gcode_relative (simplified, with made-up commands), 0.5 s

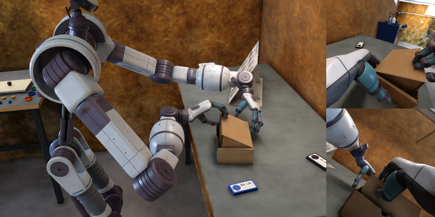R 629 36 140, 77 4 -64, 63 8 77, 31, tips 22 33 153, 30 84 154, 6 84 154. L 744 69 71, -54 -38 -75, -57 82 0, 110, tips 21 7 153, 30 -124 154, 5 -123 154. Base. Camera 317 -1326 946, 3 88 -47, 99 -7 -7

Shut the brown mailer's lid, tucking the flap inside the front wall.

T1 G91 G1 X-4.6 Y1.9 Z-7.9 A-0.8 B0.0 C0.0 S33.5
T1 M100 (thumb) -0.7 -3.1 0.3
T1 M100 (index) -0.5 1.0 0.1
T2 G91 G1 X-0.7 Y-0.3 Z0.2 A0.0 B0.0 C0.0 S108.1
T2 M100 (index) 0.1 1.2 0.1
